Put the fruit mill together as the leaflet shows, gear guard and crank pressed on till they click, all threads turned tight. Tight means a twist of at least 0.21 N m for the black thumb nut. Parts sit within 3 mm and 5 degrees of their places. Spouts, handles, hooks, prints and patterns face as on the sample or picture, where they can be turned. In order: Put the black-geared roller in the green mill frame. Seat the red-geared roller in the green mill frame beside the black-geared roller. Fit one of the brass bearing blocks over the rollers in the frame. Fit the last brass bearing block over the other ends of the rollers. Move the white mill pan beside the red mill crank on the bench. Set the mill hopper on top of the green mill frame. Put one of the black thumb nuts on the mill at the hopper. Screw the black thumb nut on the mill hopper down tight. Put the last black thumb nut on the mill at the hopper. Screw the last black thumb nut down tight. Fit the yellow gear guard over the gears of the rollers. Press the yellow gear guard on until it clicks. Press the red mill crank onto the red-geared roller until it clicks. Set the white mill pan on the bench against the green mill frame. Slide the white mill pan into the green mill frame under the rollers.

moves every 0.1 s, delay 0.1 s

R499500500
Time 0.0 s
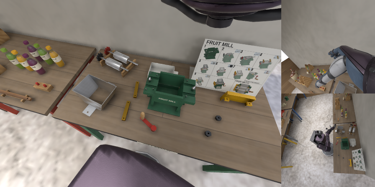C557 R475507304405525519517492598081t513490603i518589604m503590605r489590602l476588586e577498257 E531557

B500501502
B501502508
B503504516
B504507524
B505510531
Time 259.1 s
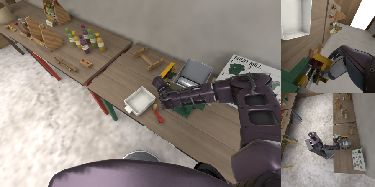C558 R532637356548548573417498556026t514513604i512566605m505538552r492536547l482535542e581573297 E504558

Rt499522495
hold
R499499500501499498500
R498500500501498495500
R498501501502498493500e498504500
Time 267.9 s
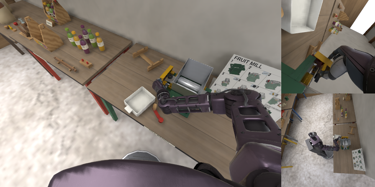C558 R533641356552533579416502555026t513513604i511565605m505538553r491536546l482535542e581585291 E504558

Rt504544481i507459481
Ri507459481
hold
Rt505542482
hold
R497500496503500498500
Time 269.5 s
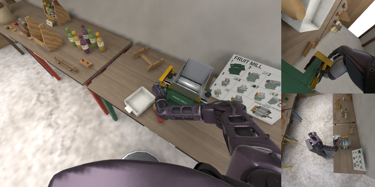C558 R533646356555513583417502555025t513515604i514566605m505538553r491536546l482535542e577596287 E504558

Rt503532489i503465488e500505495
Rt503531490i503466489
Rt503524494i502473493m500500499
Rt502528492i496468490
Rt502533489i493465487
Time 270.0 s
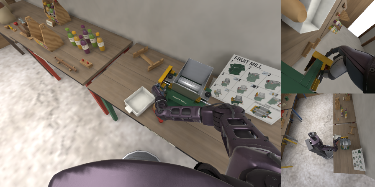C558 R533647356555513583417501555025t514514604i521566606m505538552r491536546l482535542e576598285 E504558

Rt504532490i500466489
Rt504533489i506466489m500500501
Rt503537486i507462486
Rt501520496i503480496
Rt499500500i501500500m500500499
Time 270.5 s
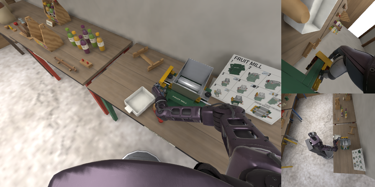C558 R533647356555513583416502555025t515514604i511566605m505538552r491536546l482535542e576598285 E504558

Rt500498500i500502500m500500499
Rt500496500i499504500
Rt500492500i499505500m500499502r500500501l500500501
Rt499494500i500505500m500498506r500498505l501498504
Rt499497500i501503500m500499507r500499504l500499503
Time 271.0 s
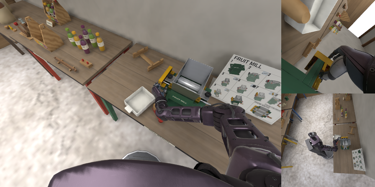C558 R533647356555513583417502555034t514508605i511572605m505537553r491536547l481535543e576598285 E504558

Rt499501500i501499500m500500507r500498506l501498505
R497499497i501497500m500500505
R494498492t499501500r500499504l501499503e501505495
R490497486m500500502e502509490
R486497479i500499500l500500501e501513486
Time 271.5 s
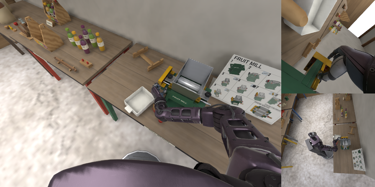C558 R532647354555513583417502555034t513508604i512571605m505536561r491534554l482533549e576599284 E504558

R485496478l500500501e500514485
R486497481r500500501e499514484
R491498488e499510488
R495499494
hold
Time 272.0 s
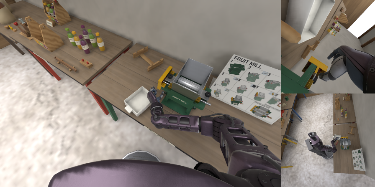C558 R526646346555513583417502555033t513508605i512571605m505537562r491534555l482532550e576605277 E504558

hold
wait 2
Rt504502500i500503500m500500501
Rt525516499i501513498m500499513r500500504l500500501
Rt543536489i505530492m498524538r499508529l500500512
Rt542554474i506539483m498568537r496543545l494519534
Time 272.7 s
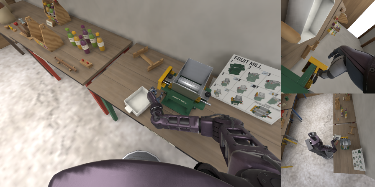C558 R526646345555513583417502555030t527515605i513578604m505535570r491533558l482532551e576605277 E504558

Rt518561462i507531483m499586513r494580527l486555531
Rt492550466i506521484m501567490r495580498l483568510
Rt486528481m501531484r497550481l489550492
Rt492508496i501502499m500507494l497519489
Rt497495505i495482515m499483510r500497502l500502498
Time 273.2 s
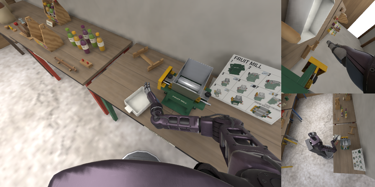C558 R526646345555513583417502555024t551585564i522619583m504623591r485619585l466597577e576605277 E504558

Rt494483510i492454524m499442512r502463517l502482509
Rt485472509i493432519m501419485r505425504l508452507
Rt475463501i498440507m502434463r506425471l513438483
Rt475467494i501462498m502468464r505451458l512454467
Ri501486497m501493483l508481468
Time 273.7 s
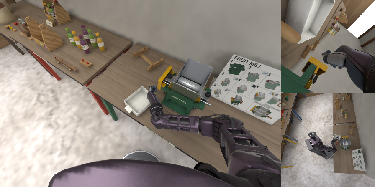C558 R526646345555513583417502555000t536560574i513556608m504543584r489549590l473552584e576605277 E504558

Rt492491497m500498494
Rt496498497i500497499m500500495r500500495l501500494
R500498499500502503500t499499499i500499500
R501496499499505507500t499499499e500507491
R503492498497511513500t499500499r500500499e498514483
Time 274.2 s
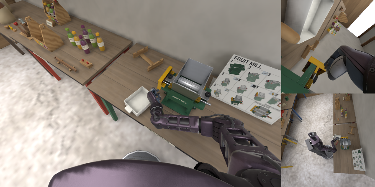C558 R526645345556514582418499557000t519537569i514540605m505537563r492534556l481533550e576606277 E504558

R504488497496516518500t499500499e494519477
R506485498496519523500e489521475
R507484500496520524500e483522474
R508483503496521525500e478522476
R509483506496521525500e471521480
